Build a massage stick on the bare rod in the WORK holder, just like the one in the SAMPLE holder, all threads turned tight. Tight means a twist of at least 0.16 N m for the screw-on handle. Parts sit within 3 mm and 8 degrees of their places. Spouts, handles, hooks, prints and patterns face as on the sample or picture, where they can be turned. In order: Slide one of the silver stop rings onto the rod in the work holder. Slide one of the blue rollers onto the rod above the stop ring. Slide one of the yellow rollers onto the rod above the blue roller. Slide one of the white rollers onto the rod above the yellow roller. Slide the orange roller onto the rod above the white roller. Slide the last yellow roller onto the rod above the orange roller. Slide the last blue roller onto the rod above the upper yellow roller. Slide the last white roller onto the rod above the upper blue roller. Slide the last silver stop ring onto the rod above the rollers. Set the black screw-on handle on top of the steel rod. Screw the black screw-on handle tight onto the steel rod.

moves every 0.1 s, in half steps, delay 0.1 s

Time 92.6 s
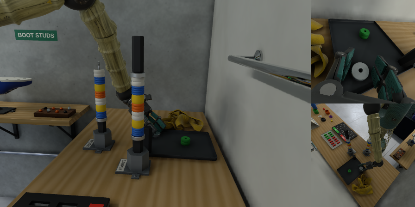C516 R506590467565557449439500421054e443463425

hold
hold
hold
hold
R499488503
R496472501
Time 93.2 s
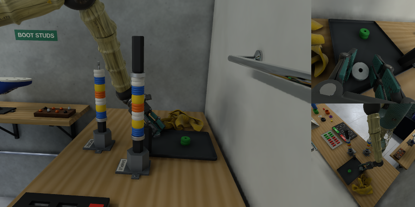C516 R506590467565557449439500421041e443463425

R491446499500496500500
R484424498500492500500
R477408492500492500500
R473400487500492500500
R469396482500490500500
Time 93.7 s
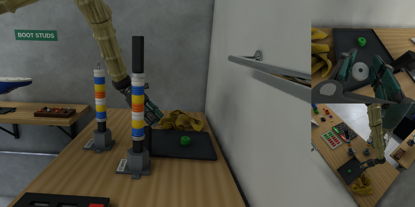C516 R503574467567557453443500418041e440450419

R466396479500490500500
R465398477498492501500
R465400477498492501500
R463400476498490501500
R459400473499490498500
